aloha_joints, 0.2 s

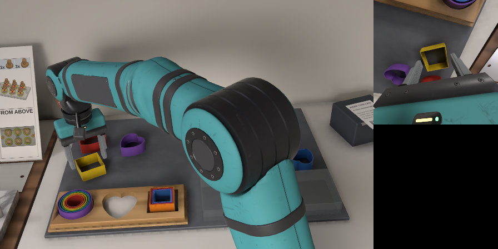R joints -29 19 90 0 71 11, 731 379 50, 0 0 -100, -31 95 0, 70. Camera -168 233 734, 82 -10 -57, -16 -99 -6
[-0.514, 0.323, 1.572, 0.002, 1.242, 0.196, 0.64]

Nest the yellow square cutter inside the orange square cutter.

[-0.513, 0.329, 1.589, 0.002, 1.219, 0.194, 0.64]
